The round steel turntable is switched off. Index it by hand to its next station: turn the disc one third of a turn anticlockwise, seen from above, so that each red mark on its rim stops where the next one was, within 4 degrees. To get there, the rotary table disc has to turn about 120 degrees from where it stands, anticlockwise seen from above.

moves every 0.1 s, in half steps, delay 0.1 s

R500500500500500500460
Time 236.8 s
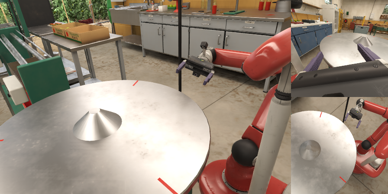C529 R541584435447508416418471549110e647596445

R493500485501502497460
R483502464501504495460
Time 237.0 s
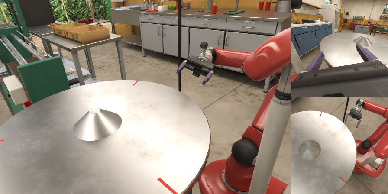C529 R540584434447508416418471549089e647596444

R469506437505508490460
R455508418506512487460
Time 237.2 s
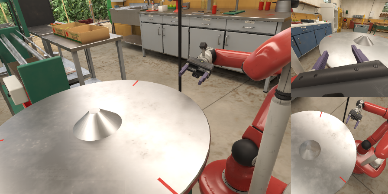C529 R537585428445511417418473551060e647594440

R446508404506514482460e490480452
R443510403507514481460e487480456
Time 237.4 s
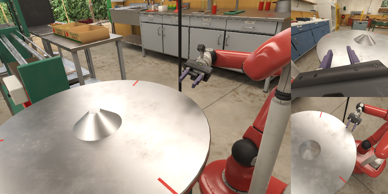C529 R533586421442515420419476553038e646593438

R443510406507516481469e481480458
R439512408506516482500e475478459
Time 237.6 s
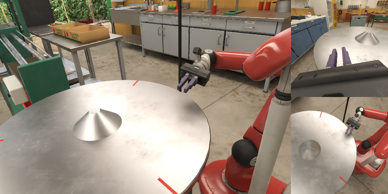C529 R525587408439523424421481558002e644589431

R439512411506514482500e468476463
R438510414507514484500
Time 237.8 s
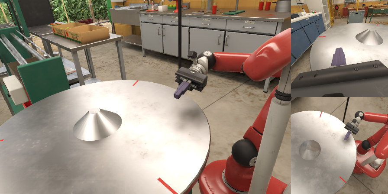C529 R518589399437529428423485562000e640587427

R439510415507514484500
R439512415506516482500
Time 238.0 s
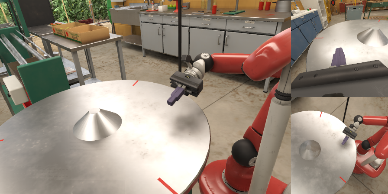C529 R512590390435534432425488565000e636584423

R438514418506516482500
R438514418506514482500
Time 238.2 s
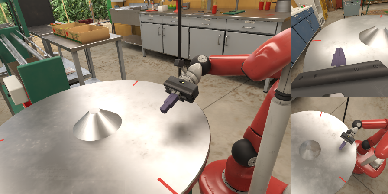C529 R507591383434539436428491569000e633583421

R440514417506514482500
R442514416507514484500
